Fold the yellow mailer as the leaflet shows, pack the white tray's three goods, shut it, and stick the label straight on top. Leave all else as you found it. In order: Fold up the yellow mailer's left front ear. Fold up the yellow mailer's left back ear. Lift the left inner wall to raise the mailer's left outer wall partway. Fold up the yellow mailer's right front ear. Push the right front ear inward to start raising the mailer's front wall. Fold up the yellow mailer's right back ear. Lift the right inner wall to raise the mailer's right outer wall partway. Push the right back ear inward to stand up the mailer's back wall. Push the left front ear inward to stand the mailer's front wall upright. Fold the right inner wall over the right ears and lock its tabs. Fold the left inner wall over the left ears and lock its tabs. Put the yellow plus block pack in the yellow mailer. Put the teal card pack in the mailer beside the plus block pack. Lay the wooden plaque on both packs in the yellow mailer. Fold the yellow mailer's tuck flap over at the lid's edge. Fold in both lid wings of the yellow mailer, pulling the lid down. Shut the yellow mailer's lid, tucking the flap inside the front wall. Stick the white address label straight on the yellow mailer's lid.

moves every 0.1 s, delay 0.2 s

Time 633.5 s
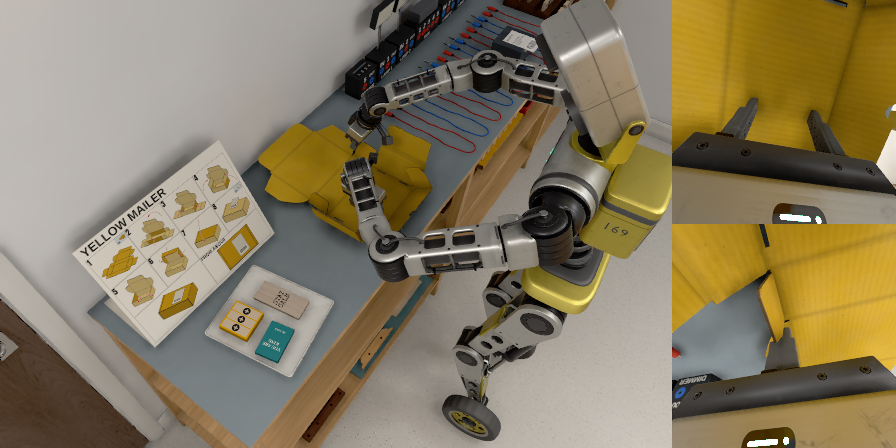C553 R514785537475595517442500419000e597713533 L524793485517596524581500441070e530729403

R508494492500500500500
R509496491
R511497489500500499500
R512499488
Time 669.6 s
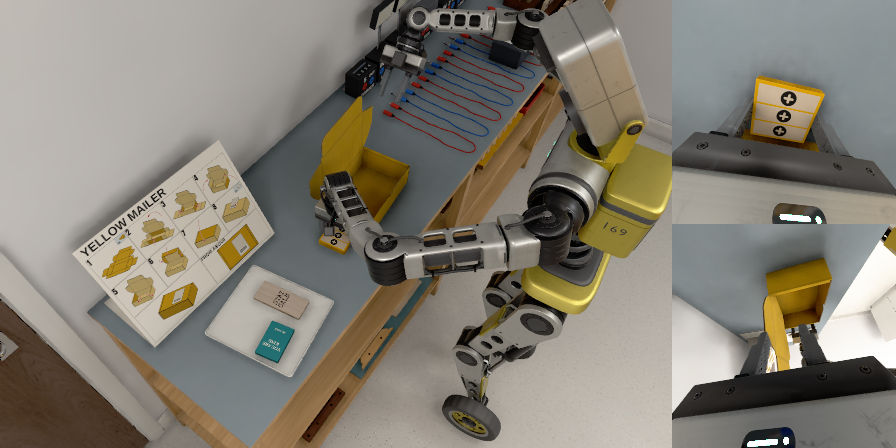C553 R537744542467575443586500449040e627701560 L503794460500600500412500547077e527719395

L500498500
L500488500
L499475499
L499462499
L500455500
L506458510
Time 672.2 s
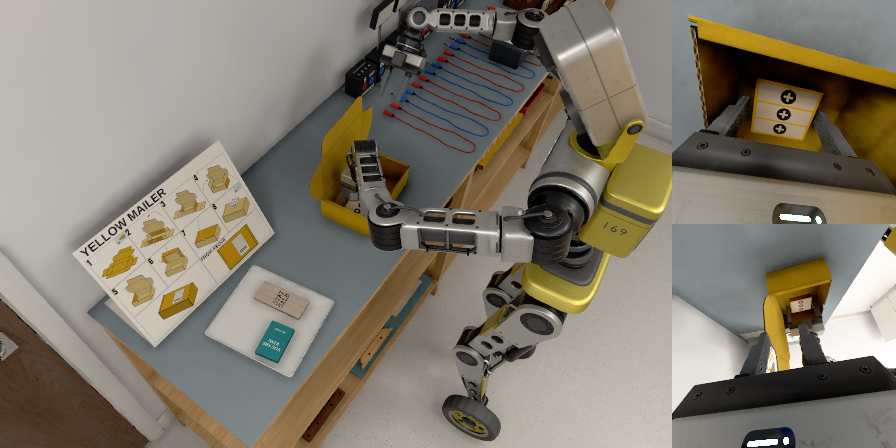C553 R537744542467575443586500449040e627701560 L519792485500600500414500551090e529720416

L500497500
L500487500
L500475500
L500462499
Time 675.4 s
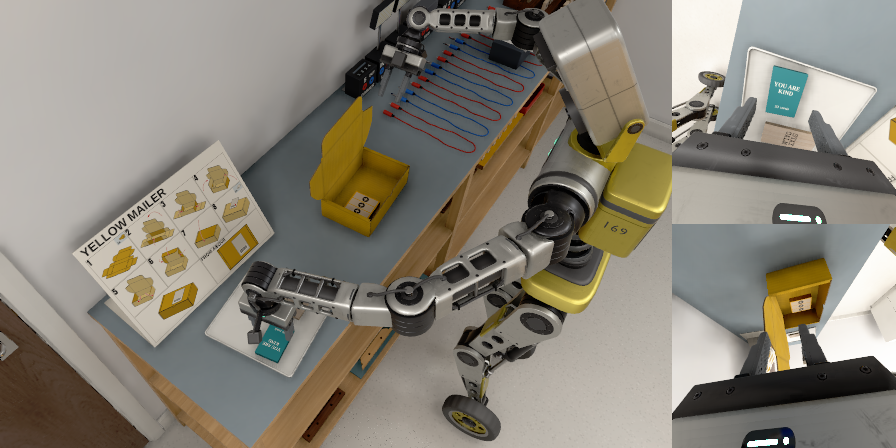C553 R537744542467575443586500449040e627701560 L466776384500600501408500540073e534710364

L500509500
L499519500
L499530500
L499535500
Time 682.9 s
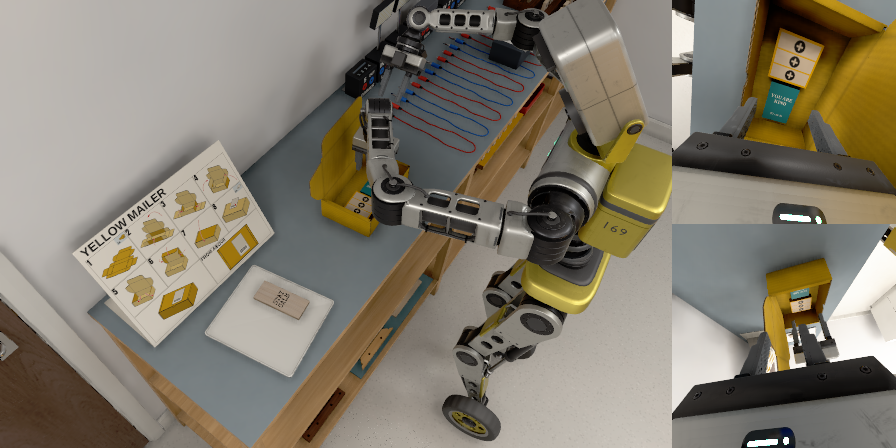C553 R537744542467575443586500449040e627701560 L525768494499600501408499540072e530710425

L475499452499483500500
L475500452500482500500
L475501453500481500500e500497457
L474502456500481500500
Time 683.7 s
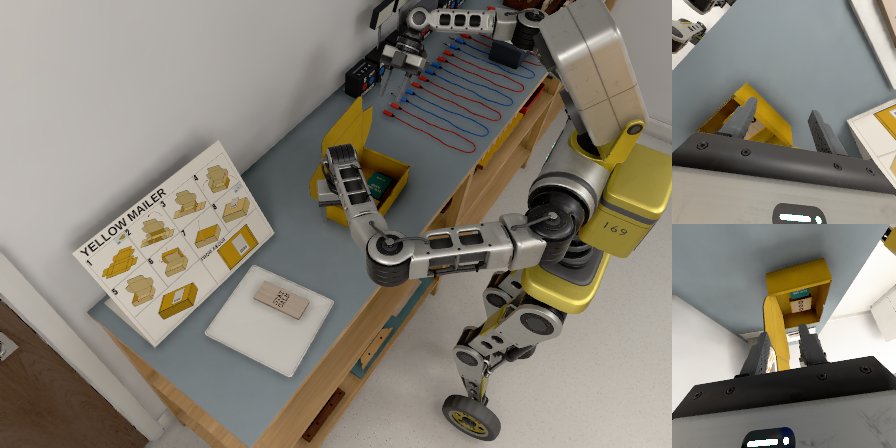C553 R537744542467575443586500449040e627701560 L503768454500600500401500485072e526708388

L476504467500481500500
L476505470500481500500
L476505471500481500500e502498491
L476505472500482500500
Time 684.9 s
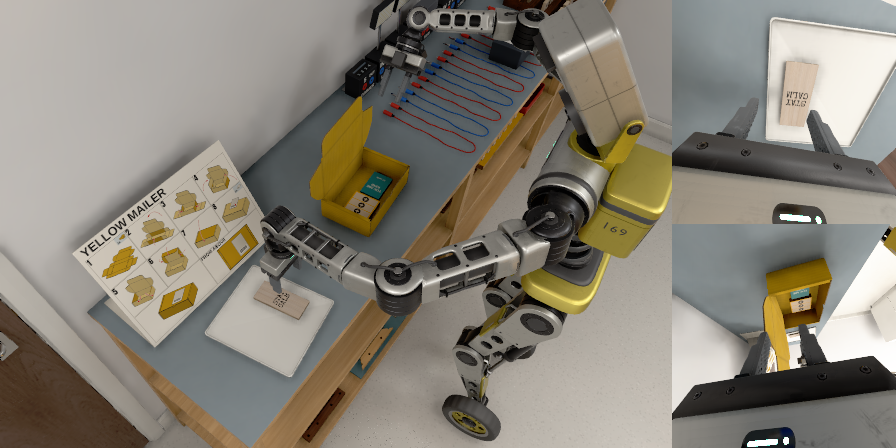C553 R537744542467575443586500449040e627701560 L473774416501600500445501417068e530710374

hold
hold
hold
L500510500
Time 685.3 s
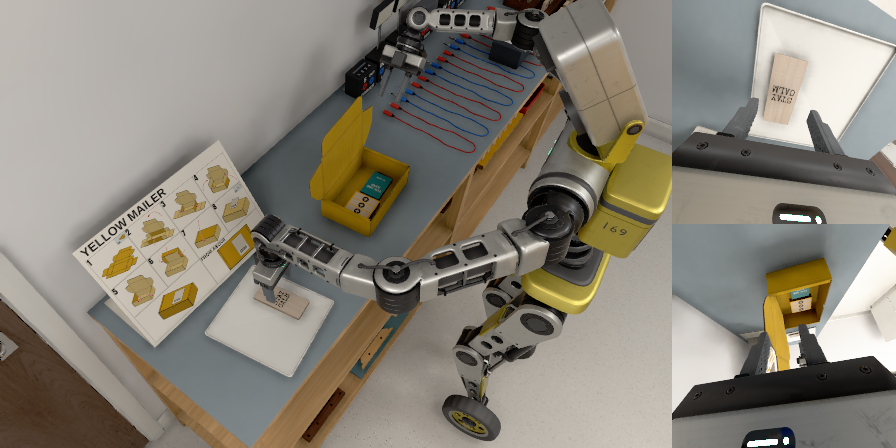C553 R537744542467575443586500449040e627701560 L468775411500600500456500410068e530711375

L500520501
L501530502500501500500e501509505
L500535502e500511508
L500531501
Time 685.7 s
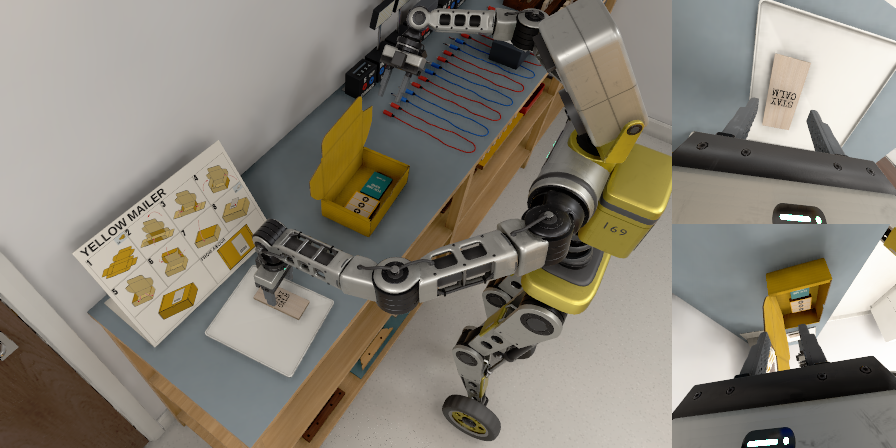C553 R537744542467575443586500449040e627701560 L468781412500600500456500410068e530713376

L500521500
L500509500
hold
L500500500
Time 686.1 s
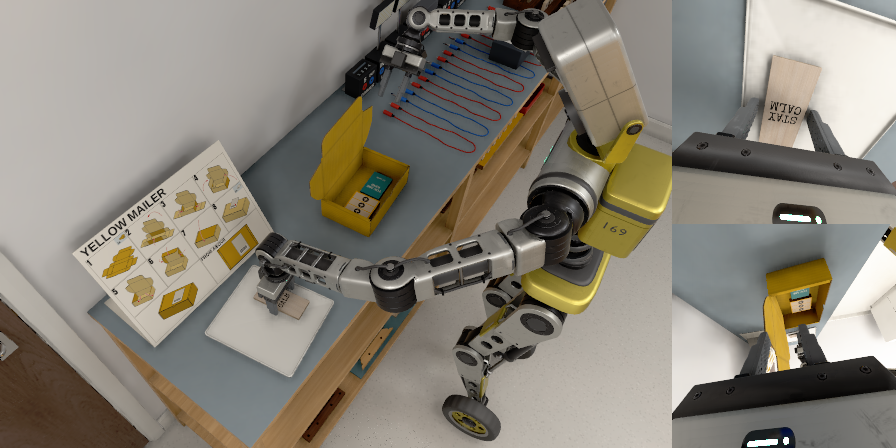C553 R537744542467575443586500449040e627701560 L468792412500600500455500411068e529717380

L500500500500500500496
hold
hold
L500500500500500500496
hold
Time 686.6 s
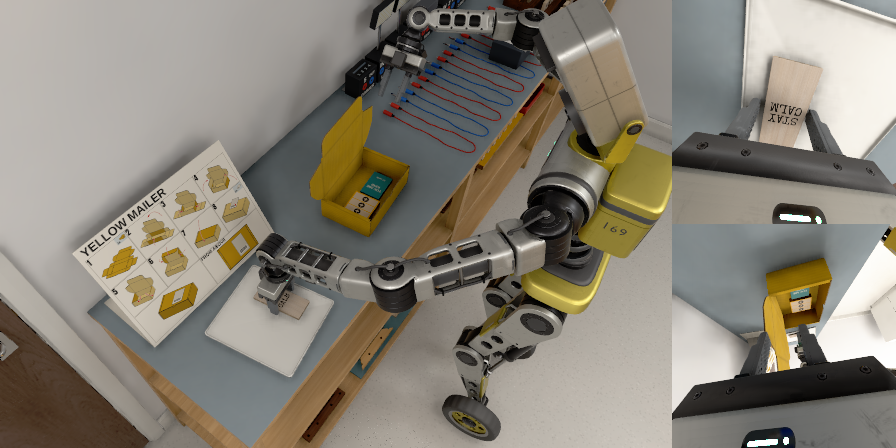C553 R537744542467575443586500449040e627701560 L468793412500600500455500411064e529718380

L500500500500500500496
hold
L500500500500500500496
hold
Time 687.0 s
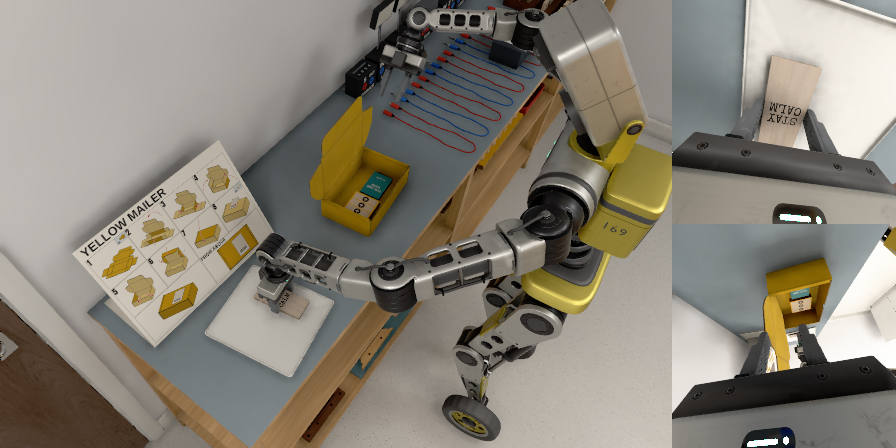C553 R537744542467575443586500449040e627701560 L468793412500600500455500411056e529718380

L500500500500500500496
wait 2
L500498500
L500486500
L500472500
L502459502500501500500
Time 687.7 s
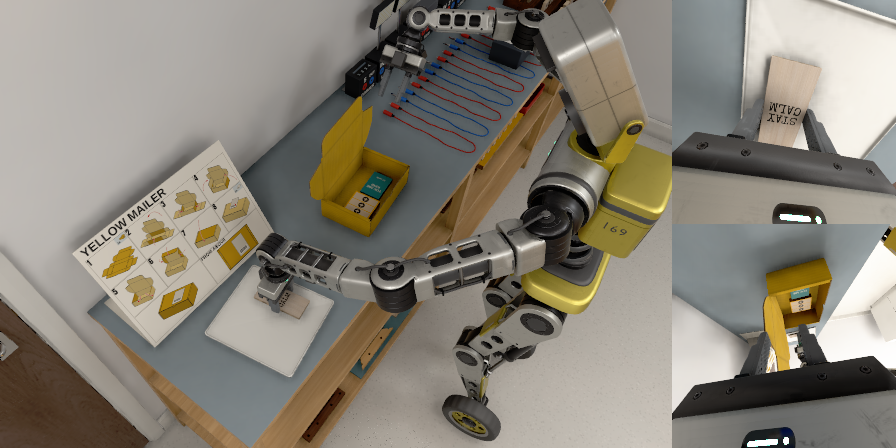C553 R537744542467575443586500449040e627701560 L468792412500600500455500411054e529718380

L505453505500504500500
L512459513500510500500
L519470522500515500500e501487494
L523482526500518500500e500490497
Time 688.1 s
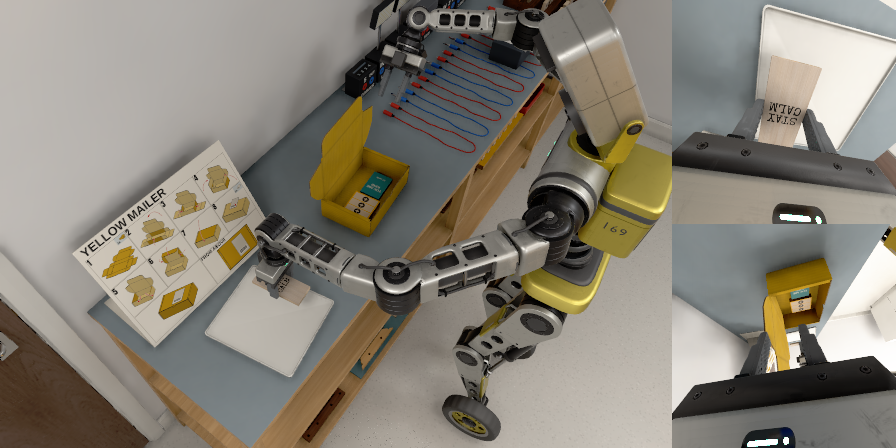C553 R537744542467575443586500449040e627701560 L469777413500600500453500412054e530711375

L523492527500519499500e501495499
L523497527500519499500e499499503
L523499527500519500500e498500505
L524500527500519500500e498501506
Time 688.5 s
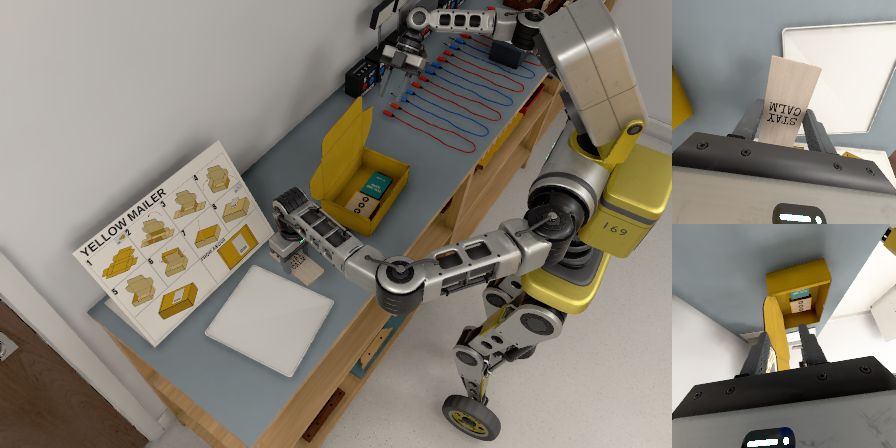C553 R537744542467575443586500449040e627701560 L480768425500600500429500429054e530707373

L524500527500519499500e498500507
L523500528500519499500e497500510
L522500529500519500500e496501513
L522499529500519500500e496499514
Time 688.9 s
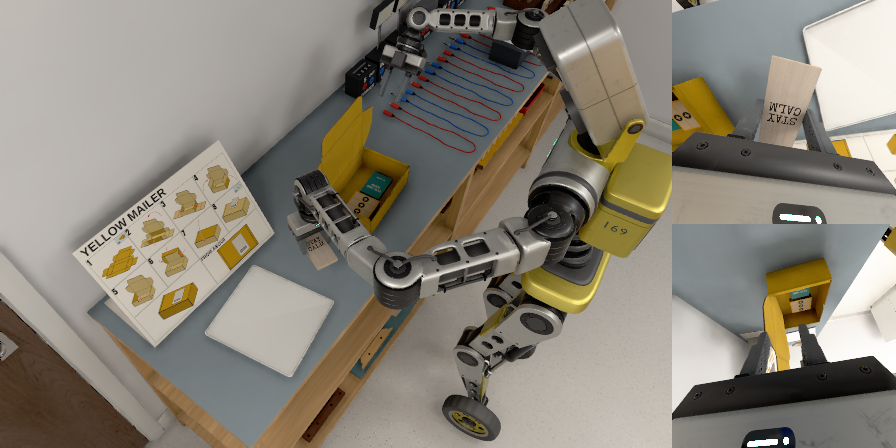C553 R537744542467575443586500449040e627701560 L490767437500600500412500453054e529707376

L522499530501519500500
L522500532501518500500
L522501533500518500500
L522500534500519500500
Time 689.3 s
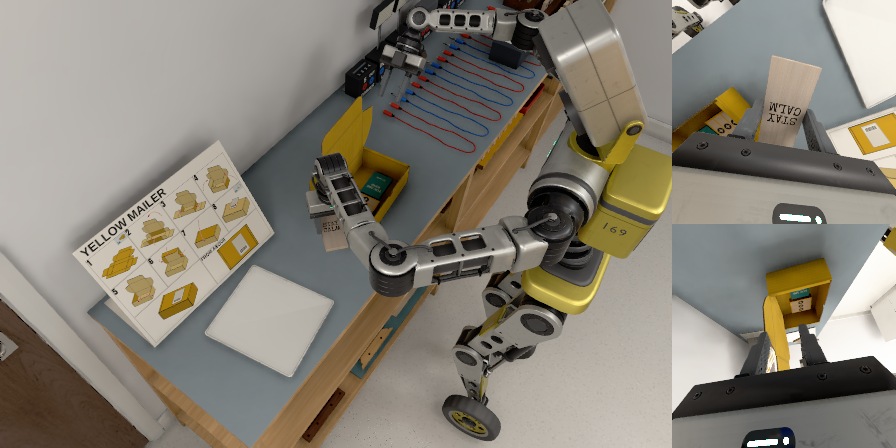C553 R537744542467575443586500449040e627701560 L500767450500600500402500480054e528707382

L521500535500519500500
L520500536500519500500
L520500538500519500500e499497534
L520500539500519500500
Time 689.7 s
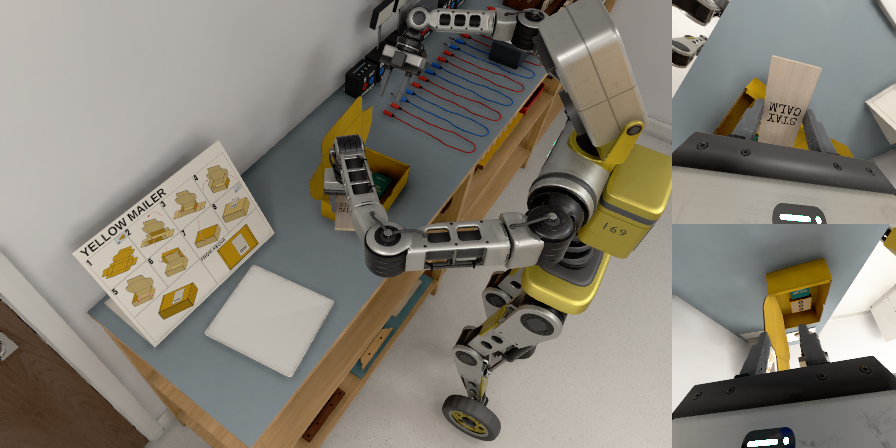C553 R537744542467575443586500449040e627701560 L509767465500600500400500509054e526708393

L520500540500519500500
L520502540501518500500
L518505538501517500500
L512513526500512500500
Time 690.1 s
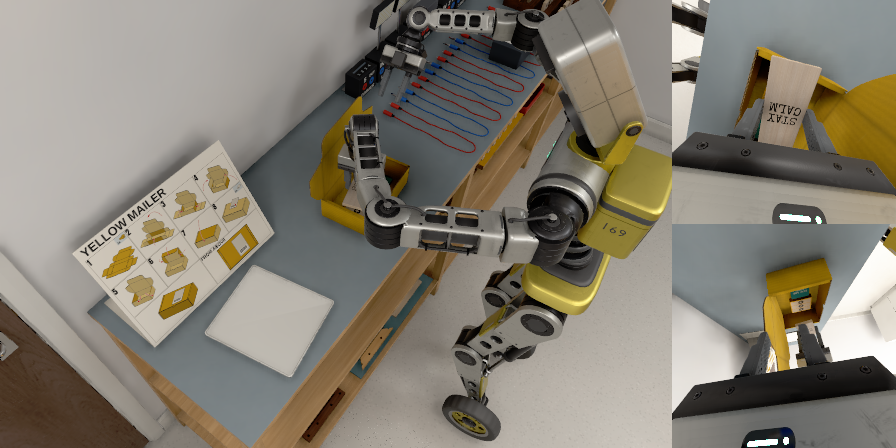C553 R537744542467575443586500449040e627702560 L518767482500600500407500537054e526708409

L506519512500506500500
L502514503
hold
L500500500
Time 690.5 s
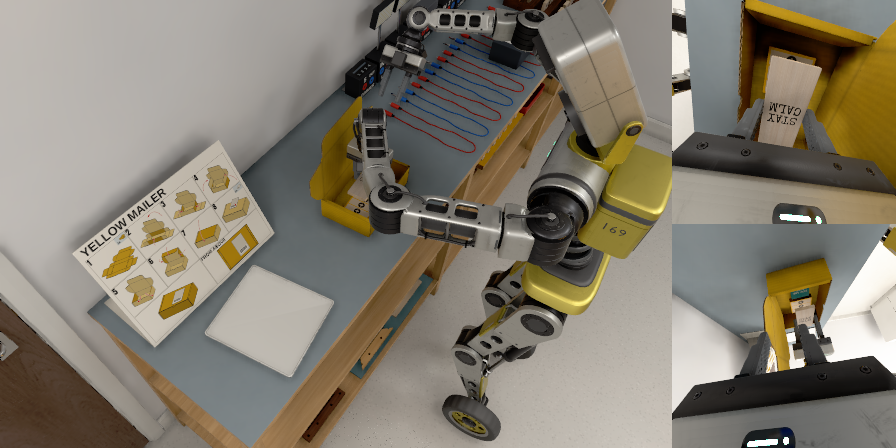C553 R537744542467575443586500449040e627702560 L523773492500600500414500551054e529711420

hold
L499501500
L500508500
L500517500
L500526500e503511502
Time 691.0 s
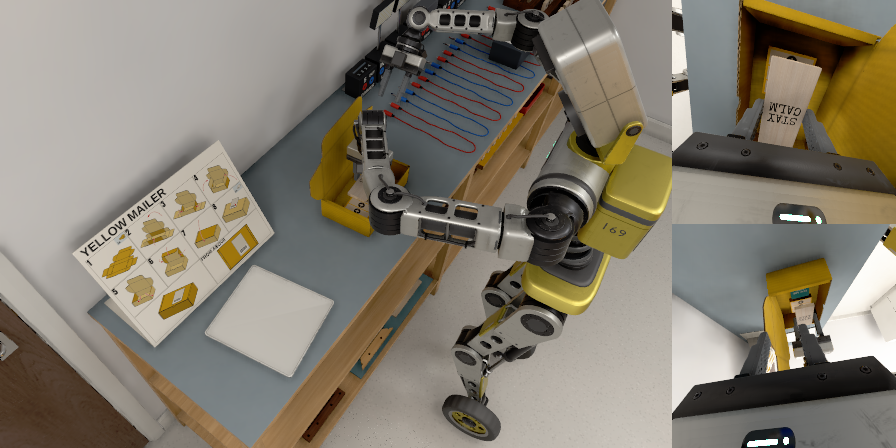C553 R537744542467575443586500449040e627702560 L523774492500600500414500551054e529712420

L500531499e503512503
L500526500
L500517500500500500513
L500507500
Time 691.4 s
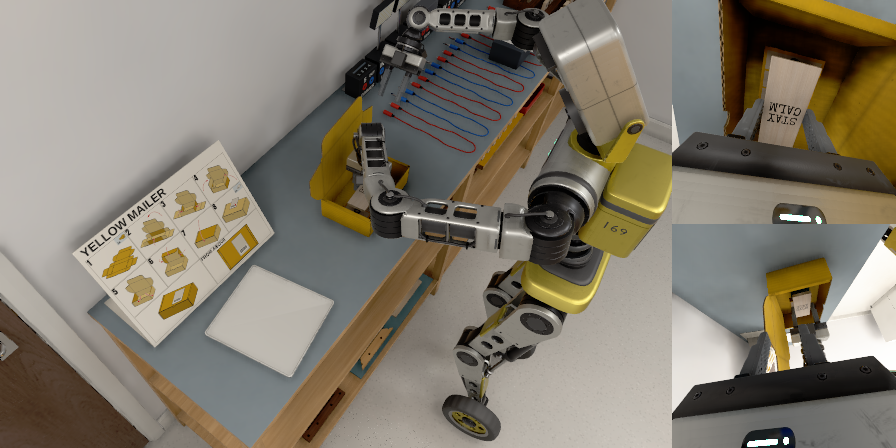C553 R537744542466575443586500449040e627701560 L523786492500600500414500551054e530716421

hold
L500500500
L500498500
L501488499
L501475499
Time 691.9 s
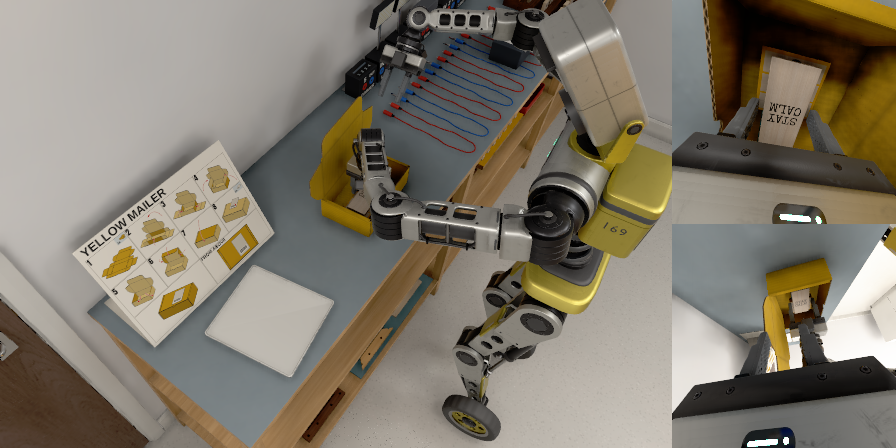C553 R537744542467575443586500449040e627701560 L523789492500600500414500551067e531719422

L502463499
L503454499500499500523
L504452498502494502500e495474491
L505454498504489504500
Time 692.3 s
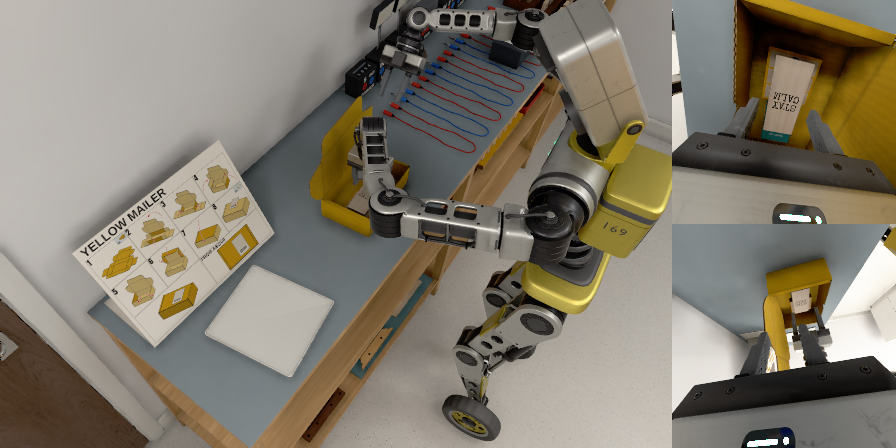C553 R537744542467575443586500449040e627701560 L524776491500600500414500551067e529714420

L505460498505486505500
L504465499505485505500
L504467498505484505500
L503467498506484505500
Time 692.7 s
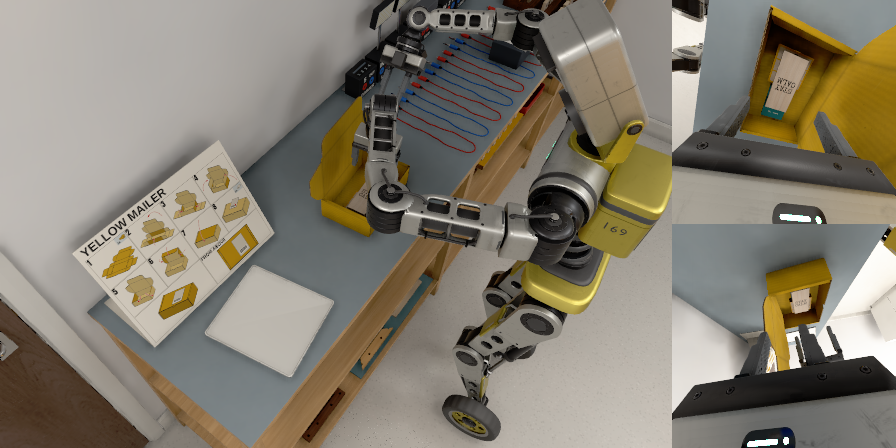C553 R537744542467575443586500449040e627701560 L525759491494600505408493538090e528704416

L501465499506484506500
L496463500505485506500e502478498
L485462503504488504500
L473463505503492502500
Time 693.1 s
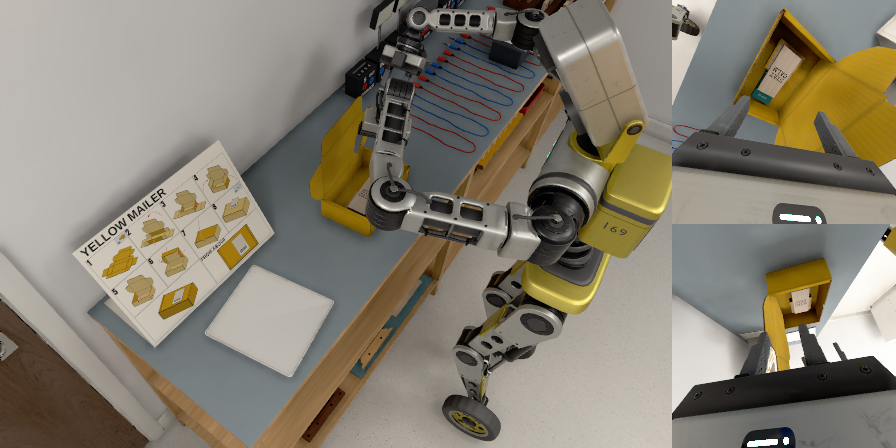C553 R537744542467575443586500449040e627701560 L526742490482598512402481510090e527697412

L465466508
L462469509500499501500
L461471509
L461474510
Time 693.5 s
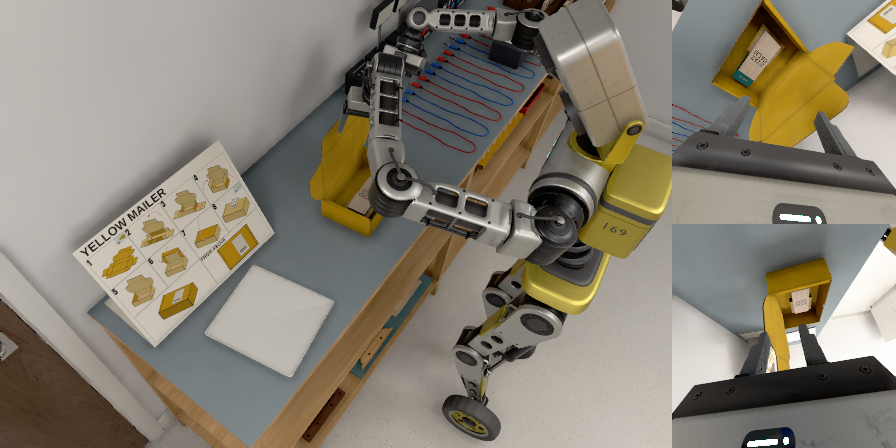C553 R537744542467575443586500449040e627701560 L514726492478597513402478500090e529689414

L464485512
L468496515
L473503514
L479505512
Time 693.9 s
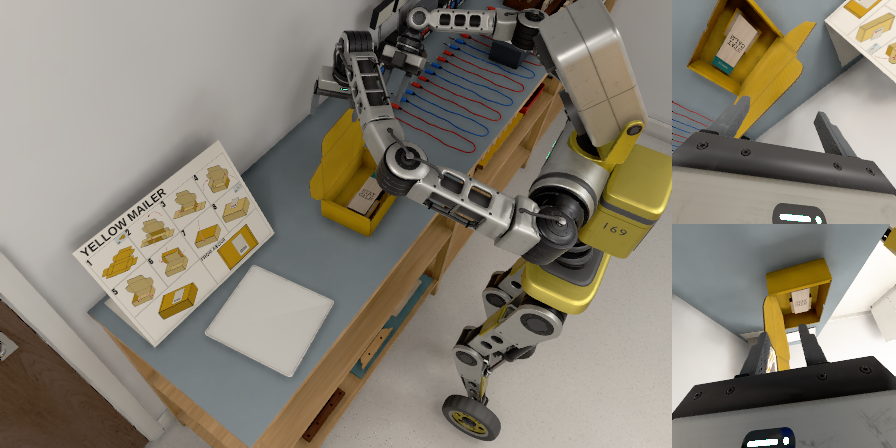C553 R537744542467575443586500449040e627701560 L498717497478597513402478499090e532685423

L489504507
L497502502
hold
hold
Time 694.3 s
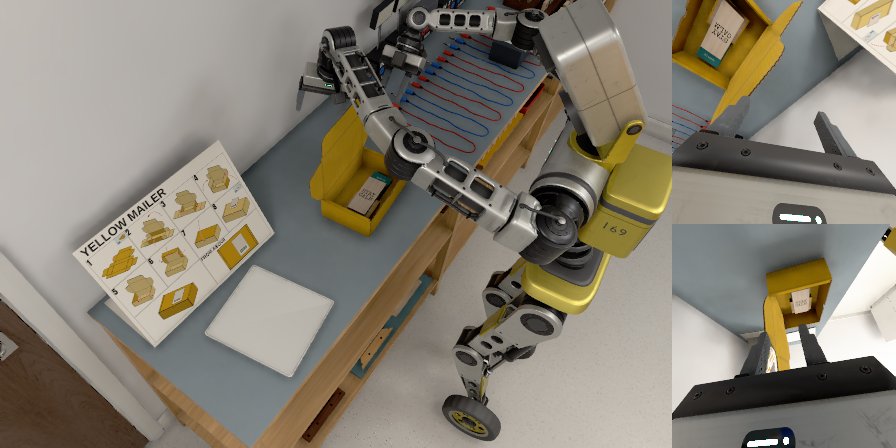C553 R537744542467575443586500449040e627701560 L491719501478597513403478500090e537685434

L499508501
L498514501
L499512500
L500507500
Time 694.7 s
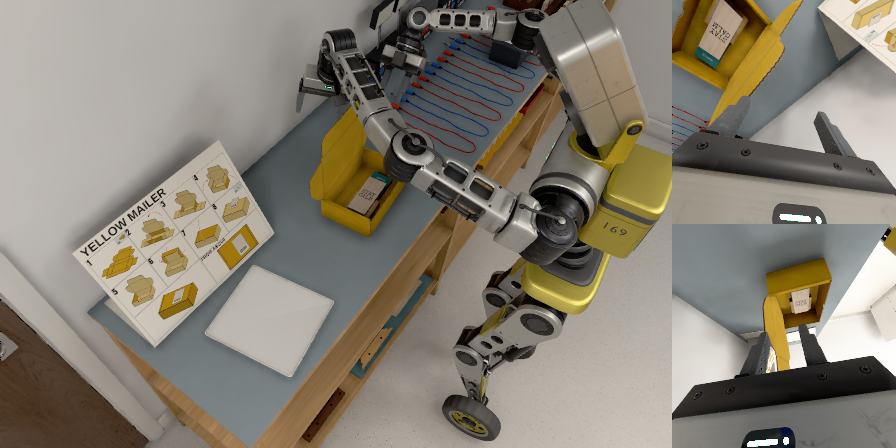C553 R537744542467575443586500449040e627701560 L491721501477597513403477499090e536686433

L502505499e498498494
L503507499500501499500e497499493
L504509500498504498500e499503499
L505511501496507498500
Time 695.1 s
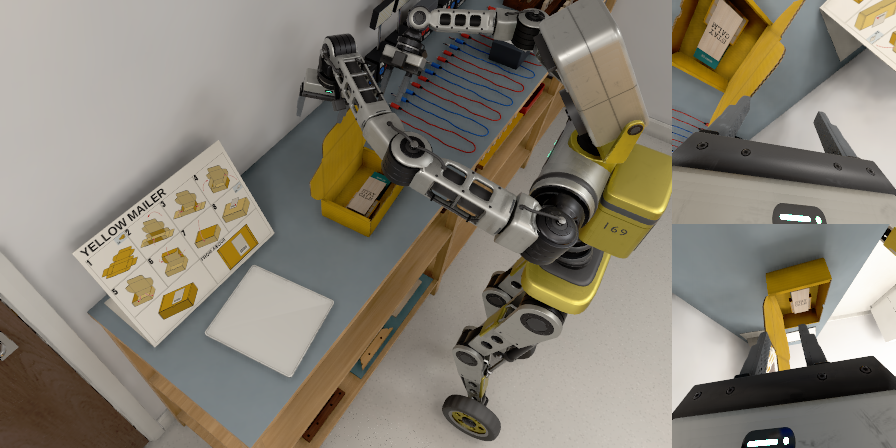C553 R538743542466575443586500449040e627701560 L491723501478597513403477500090e535687432

L506512501495509498500
L508514500495510497500
L510517499495510497500
L510519499495510498500
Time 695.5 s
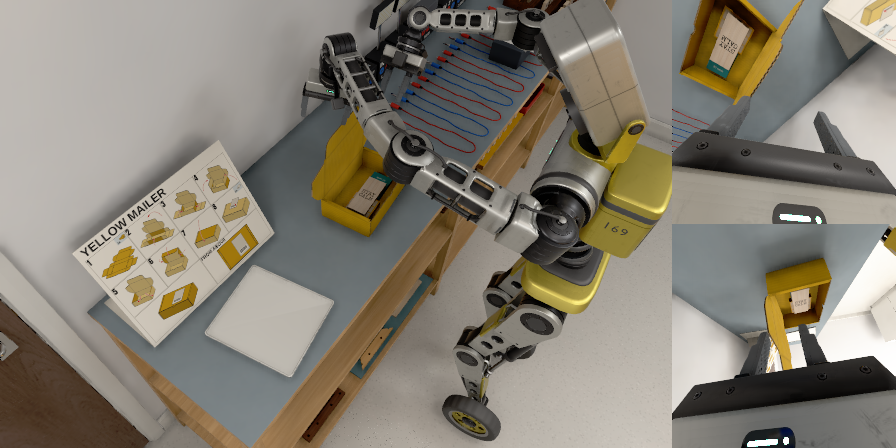C553 R538743542466575443586500449040e627701560 L494723501482598511402481509090e536687433

L510522499496510499500
L509525500496510499500
L507528501497510498500
L507525501497510498500
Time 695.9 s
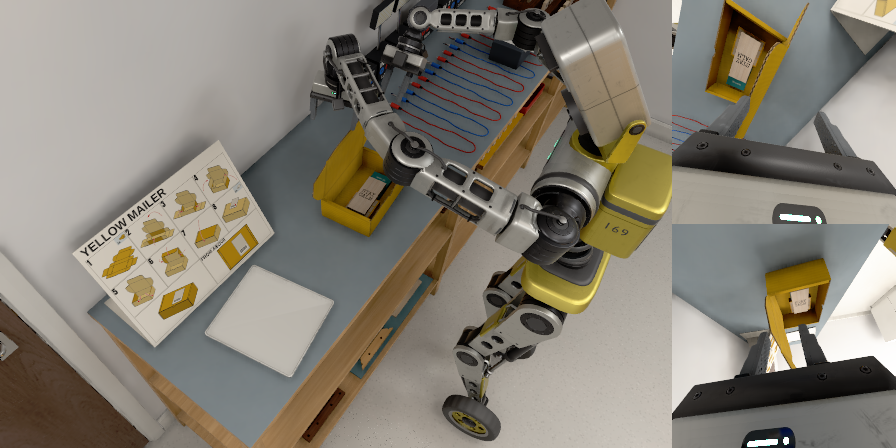C553 R538743542466575443586500449040e627701560 L500726499490599507404488525090e536688433

L508520501497510498500
L507519501498510498500
L505520503498510498500
L503520503498509497484
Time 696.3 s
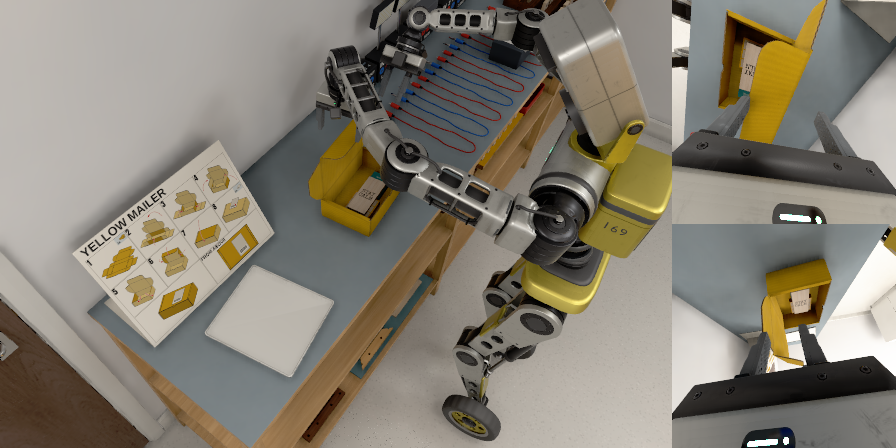C553 R537744542467575443586500449040e627701560 L503735499496600503408495539090e535693433

L503518501499506498500
L504516498500502500479
L505515497
L504516497500500500488
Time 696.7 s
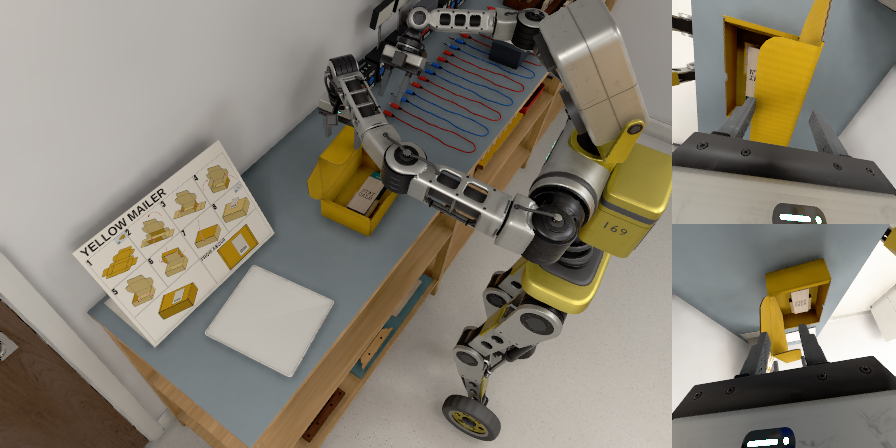C553 R537744542466575443586500449040e627701560 L506743499501600500414501551061e535697435

L502515499
L500513500500500500493
L498511501
L497510501
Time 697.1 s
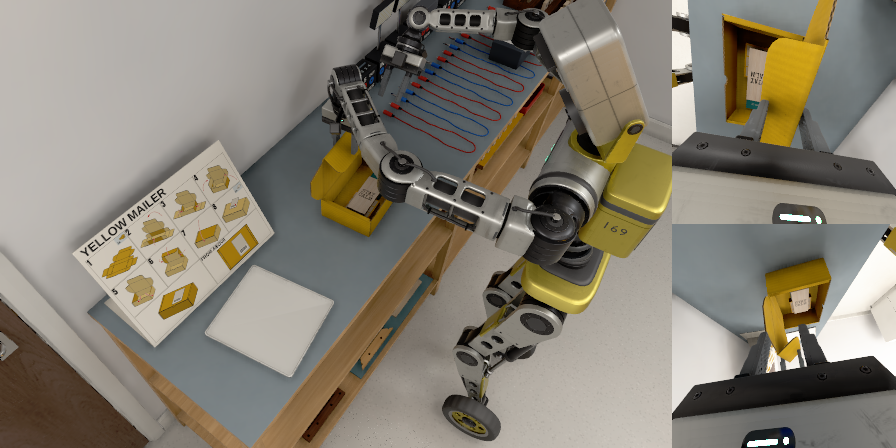C553 R537744542466575443586500449040e627701560 L507748499501600500414500551042e533700432

L498507501
L499504500500500501540
L501499499500500501540
L503495498500500500540e498494497
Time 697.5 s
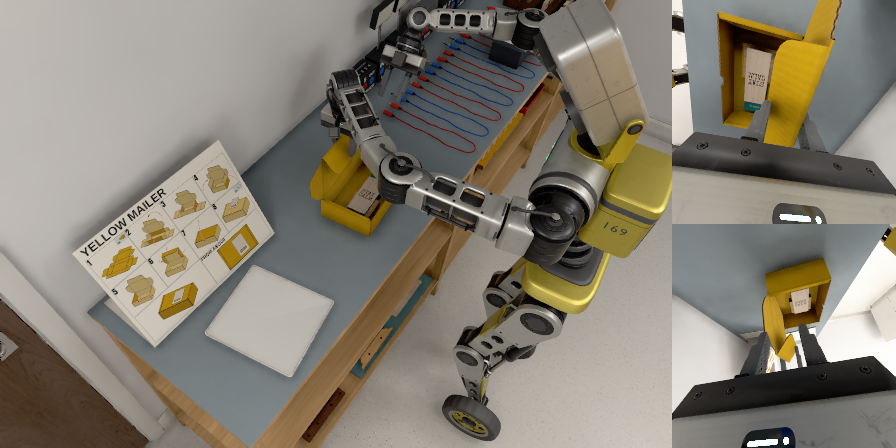C553 R537744542467575443586500449040e627701560 L507751499501600500414500551037e534702432

L504491498500500500533
L503488497
L498486491
L492485484502500499500
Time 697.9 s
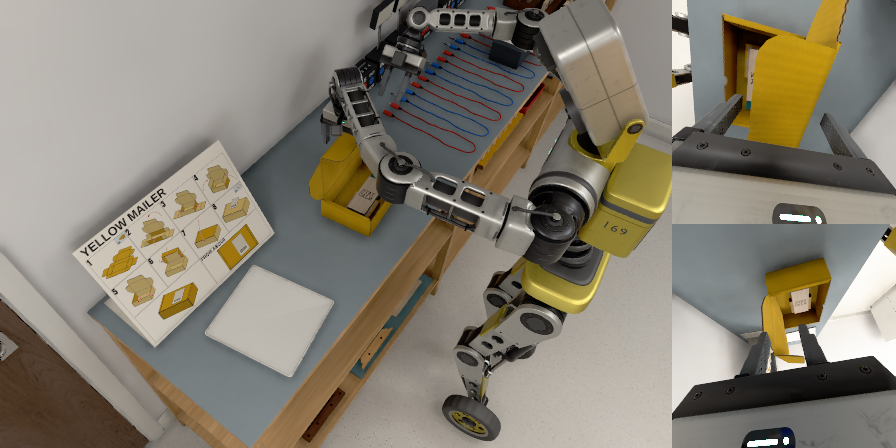C553 R537744542467575443586500449040e627701560 L508748498500600500414500551109e533700431

L486488477506500496500
L482493472510500494500
L480497472513500492500
L481499475514500491500
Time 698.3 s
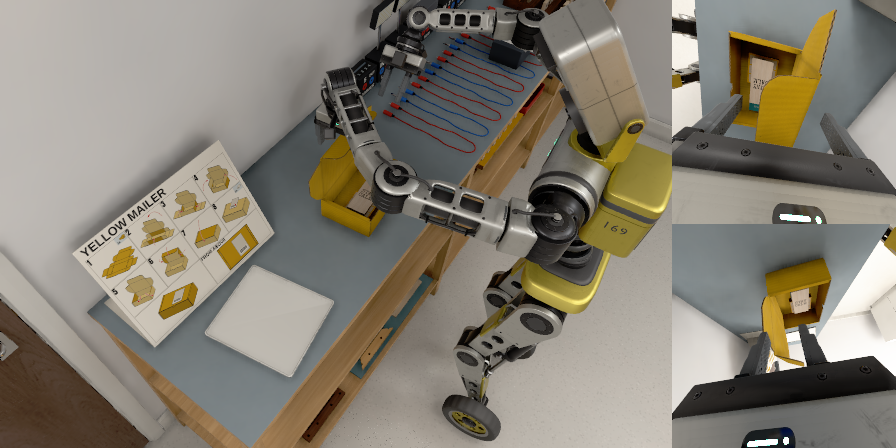C553 R537744542467575443586500449040e627701560 L504742490504600506414500551109e530698423

L482501477514500492500
R498501500500500500540 L482502478515500492470e496510469
R490507498 L483505480515500491500
R482513496 L484510483514500491500
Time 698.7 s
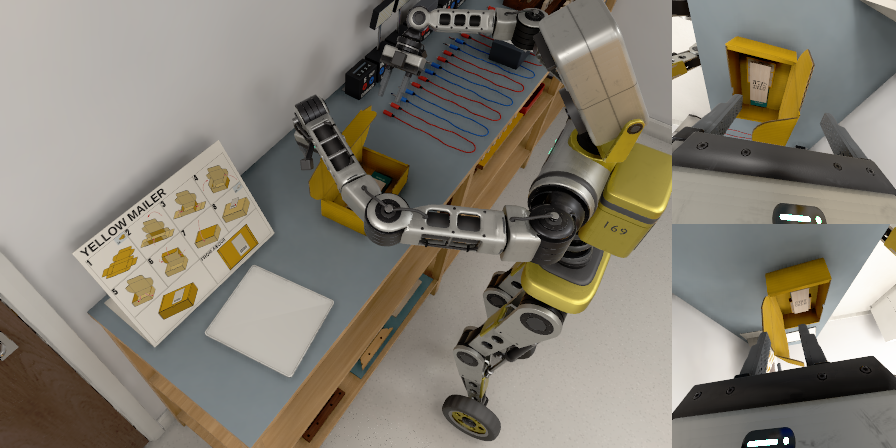C553 R537744542466575443586500449040e627701560 L496742479516595527414500551109e526703407

R479516497 L485514486514500492500
R481515498 L487515487514500492500
R488509498 L489514489512500493500
L491511492510500494500
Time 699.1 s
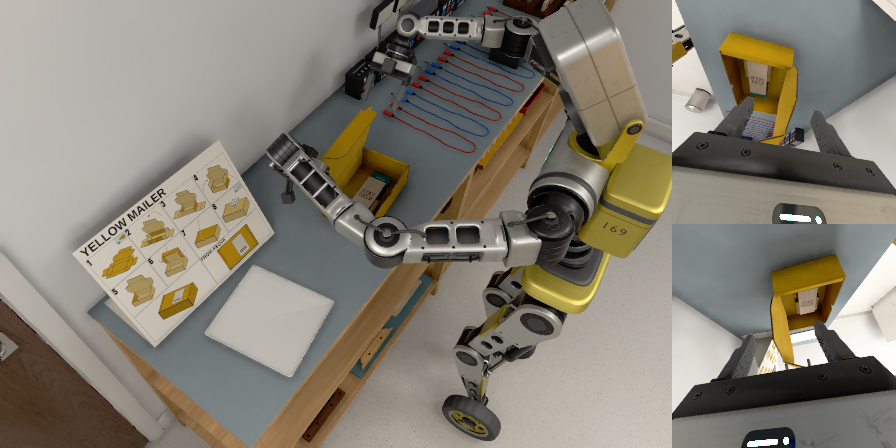C553 R530749541467575443586499449080e620704556 L489747472527584547414500551079e526709398

L495506496506500497500
hold
hold
hold
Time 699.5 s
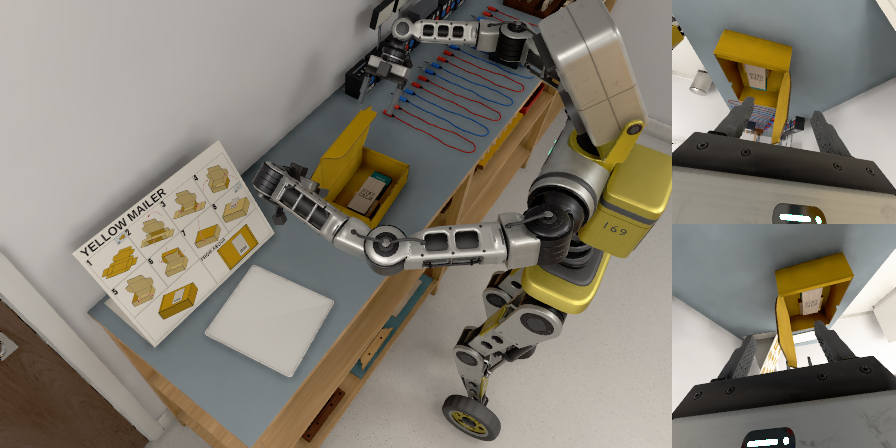C553 R528751540467575443586500449080e616705554 L486750469533575557414500551079e526714397

R495507496500499499460 L502507506499500498460
R490513492499499498460 L504514511498500497460
R491514491499500498460 L505515512499500498460
R495510493500500499460 L504510508500500500461
R499505496500500500460 L503504504500500500500
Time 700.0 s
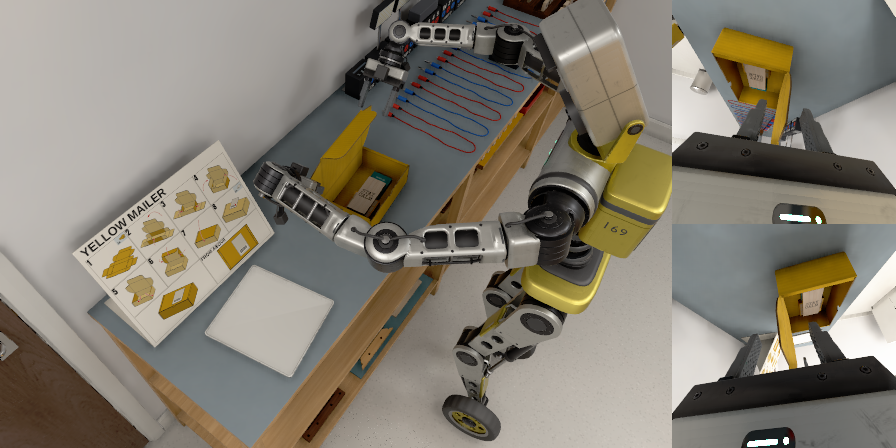C553 R527752539468575443586499450067e613707551 L486752471534575556414501551047e526715400

R500502499500501500500 L502502501499499500500
R502501499501508501500 L503502499500492501500
R505501497502515502500e530492523 L506502497500485502500
R507501495501518502500e532489521 L508502497500482502500e505502458
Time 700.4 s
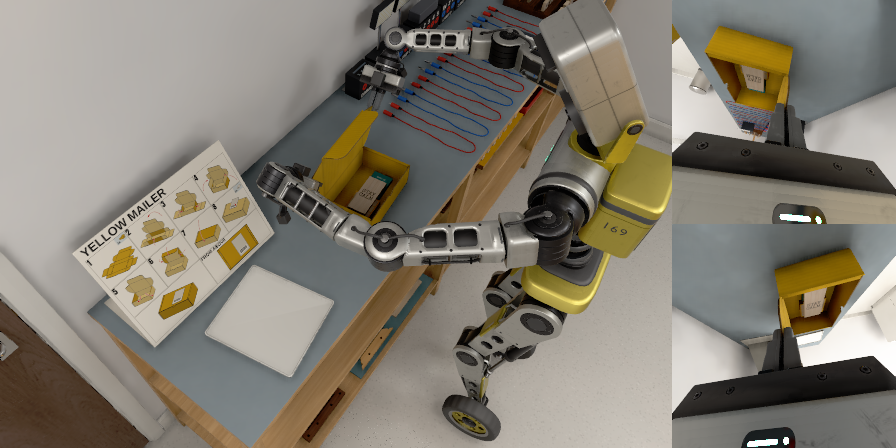C553 R525756537468575442586497449002e612708550 L487756473534575556413502550002e527716400

R507501495501518501500 L508502497501482501500
R506501495501518502500 L508502498501482501500
R506501494501518502500 L509503498501482501500
R505501494501518502500 L509503498501481501500
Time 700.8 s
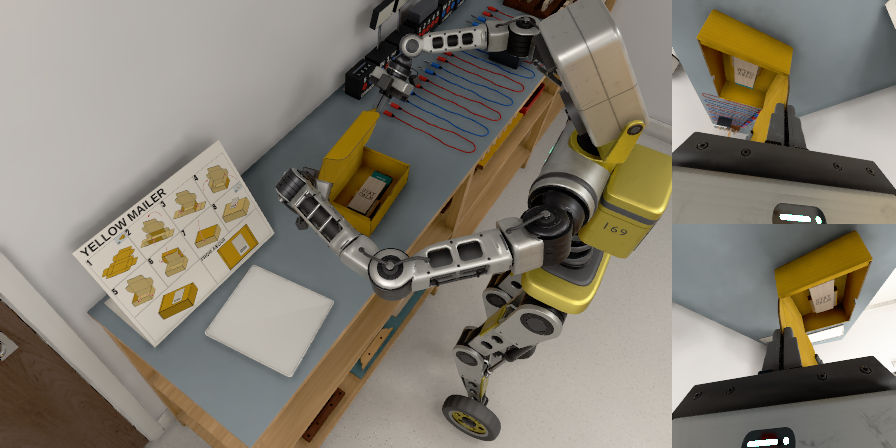C553 R527756535453575454571501430002e624704559 L490756472517575563404499528002e529718383

R504501493500518501500 L508503499501481501500
R504501493500518501500 L508503499501482501500
R504501493500518502500e497468494 L508503500501482501500
R503502492500517501500e494471492 L508503500501483501500
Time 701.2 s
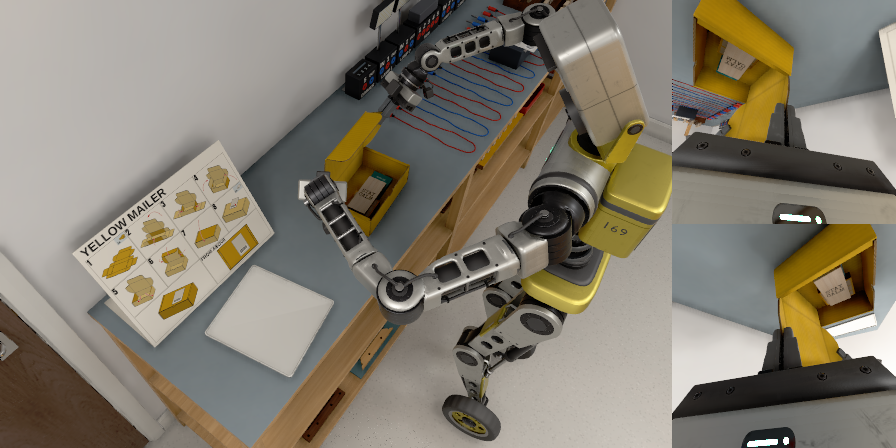C553 R530756532440574470549504413002e631698562 L494756471497574568400496500002e532718372

R503502492500516501500e495487495 L507503500501484500500
R503502492499516501500e496503499 L507503501501484500500
R502502492499517501500e496511501 L507503502502483500500
R501503492499518502500e493515500 L507503502502482500500
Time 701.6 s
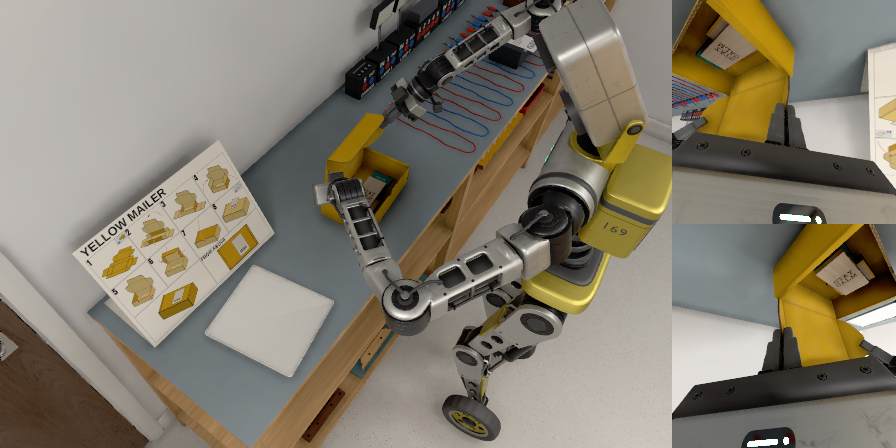C553 R532757530431571487525506403002e631688560 L497756471478571566404494474002e534717367

R500503492499518502500 L507503502502482500500
R499503492499518502500 L506503503502482500500
R498503492498518502500 L506503504502482500500
R498503492498518502500 L506503504503482500500
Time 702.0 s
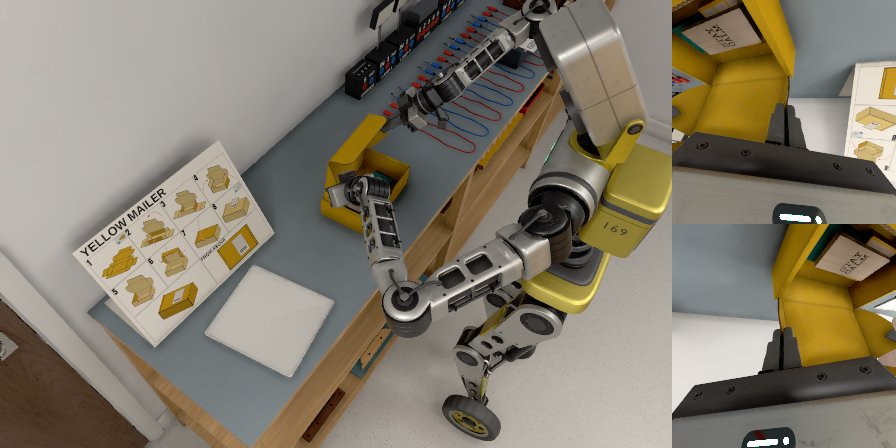C553 R533757527427569503501506400002e629693560 L500757472462569562412494452002e534719367

R498503492498517502500 L505503504503483500500
R498503493498517502500e478507487 L505503505503483500500
R497502492498518503500e477506485 L505503505503482500500e495510524
R497503493498518503500 L504503506503482500500
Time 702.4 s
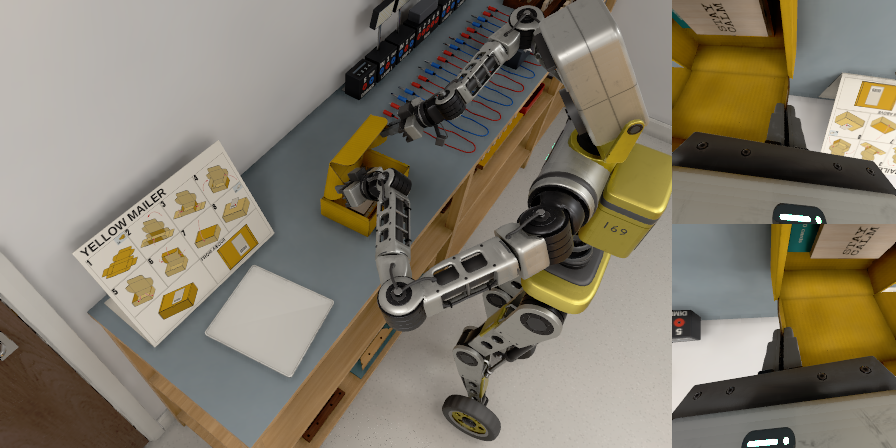C553 R533757523428565525471504404002e621699557 L504757473444565551431497428002e533724373

R497503493497517503500 L504503506503483500500
R499504494499512504500 L504504503504488502500
R502505495502505506500 L504506500505495506500
R504507496503501507500 L504507498505499508500
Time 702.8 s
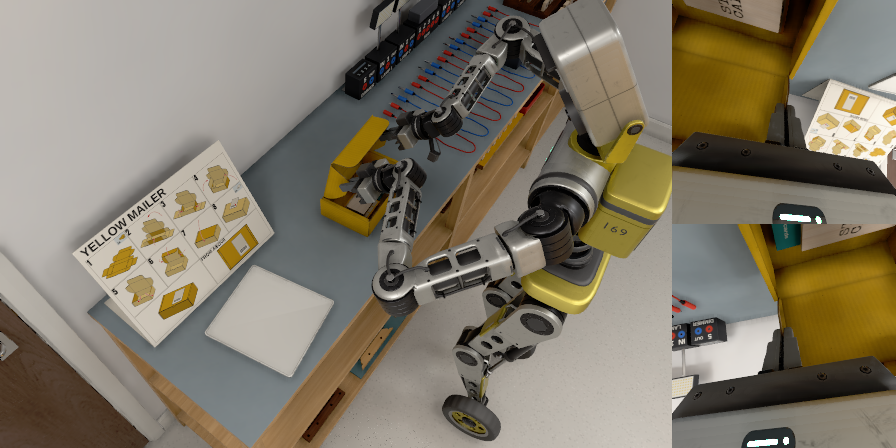C553 R532758520433562540449500414002e612702550 L506758475433563539450500413002e531729384

R504507496503500507500 L505507497504500508500
R505509496505500509500e496511496 L505509497505500510500e504505497
R507512496507500512500e494515493 L507511496507500513500e508513492
R508513496508500514500e494520492 L507513495508501515500
